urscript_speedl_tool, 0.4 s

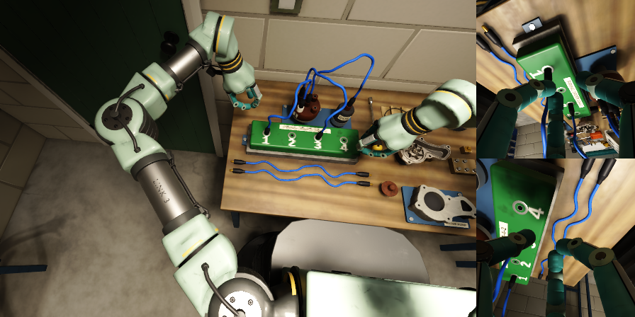R 354 634 292, -26 96 5, -33 -4 -95, 18, tips 0 -34 147, 8 4 147, -7 4 147. L 32 615 430, 34 93 -11, 0 12 99, 17, tips 0 33 146, 8 -4 147, -7 -4 147. Base. Camera 796, -1 93 38, 100 1 0

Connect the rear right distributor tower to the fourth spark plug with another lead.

speedl(in_tool([0.061, 0.029, 0.001, -0.03, 0.64, -0.16]), a=5) # right
rq_move(225) # right
set_thumb([0.000, 0.000, 0.000]) # right
set_index([0.000, 0.000, 0.000]) # right
set_middle([0.000, 0.000, 0.000]) # right
speedl(in_tool([0.075, -0.101, 0.036, -0.02, 0.69, 0.05]), a=5) # left
rq_move(225) # left
set_thumb([0.000, 0.000, 0.000]) # left
set_index([0.000, 0.000, 0.000]) # left
set_middle([0.000, 0.000, 0.000]) # left
set_base([0.000, 0.000, 0.000])
